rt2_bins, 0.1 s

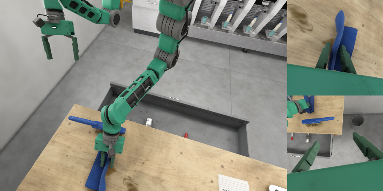R 364 13 437, 31 44 -84, 81 -59 0, 104. L 424 447 183, 49 45 -75, 75 -65 10, 28. Base. Camera 364 596 868, -34 -44 -83, -82 57 3

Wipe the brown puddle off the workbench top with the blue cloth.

0 128 128 128 128 128 128 0 120 135 128 128 128 128 206 128 128 128
